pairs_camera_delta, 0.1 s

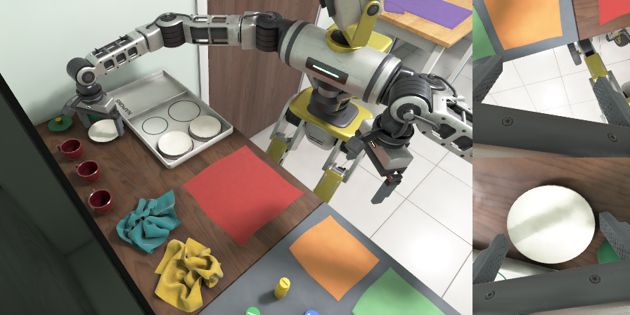R -425 -96 999, -5 65 76, -96 -23 14, 110. L 279 40 678, -5 65 76, -21 -75 62, 110. Base. Camera 750, 5 -65 -76

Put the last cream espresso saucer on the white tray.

R: position x=+0 y=+6 z=+7 | L: position x=+0 y=+0 z=+0 | base forward=+0 left=+0 turn_left=+0.0
